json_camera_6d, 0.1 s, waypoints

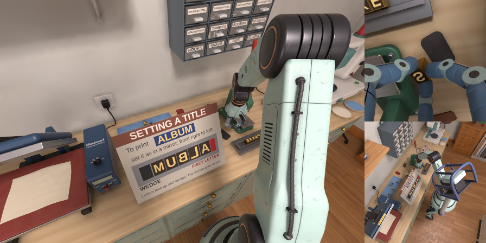R 246 15 818, 5 65 76, -94 -22 26, 14, tips 0 -18 146, 7 5 142, -15 9 146. Base. Head -25 47. Camera 1570, 0 -68 -74
{"arm": {"position": [0.246, 0.015, 0.818], "rotation": [-0.336, 0.724, -0.603, -0.940, -0.222, 0.258], "gripper": 0.014, "thumb": [0.000, -0.018, 0.146], "index": [0.007, 0.005, 0.142], "middle": [-0.015, 0.009, 0.146]}, "base": [0.000, 0.000, 0.000], "head": [-0.438, 0.829]}

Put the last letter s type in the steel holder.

{"arm": {"position": [0.293, 0.081, 0.792], "rotation": [-0.619, 0.674, -0.403, -0.767, -0.408, 0.495], "gripper": 0.000, "thumb": [0.000, -0.009, 0.142], "index": [0.006, 0.005, 0.142], "middle": [-0.008, -0.002, 0.141]}, "base": [0.000, 0.000, 0.000], "head": [-0.446, 0.825]}
